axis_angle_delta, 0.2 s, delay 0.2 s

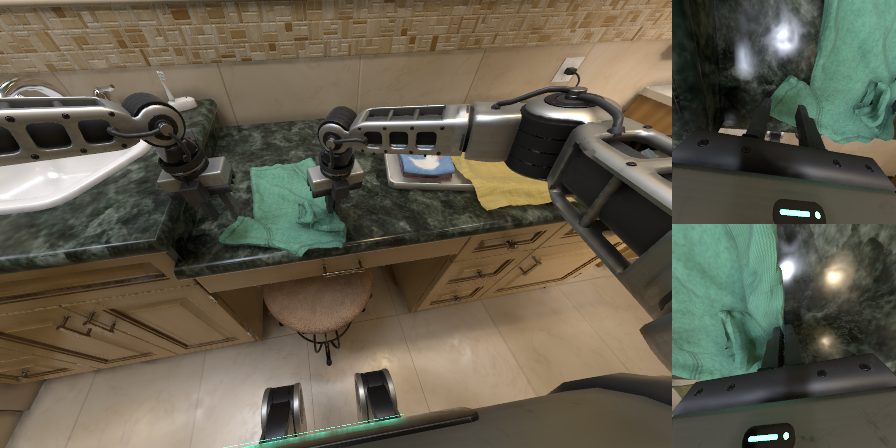R 511 -57 21, 10 6 -99, 21 -98 -4, 4. L 486 180 65, 5 -10 -99, -2 -99 10, 34. Base. Head -8 50. Camera 116 -11 431, 64 -9 -77, -14 -99 0

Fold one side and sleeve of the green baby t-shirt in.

right position: 0.0 0.1 0.0; rotation: 0.94 0.34 0.01 2.0; gripper: 0.6
left position: 0.0 -1.8 0.0; rotation: -0.27 0.15 0.95 15.0; gripper: 3.7
base: 0.0 0.0 0.0
head: -0.1 0.1
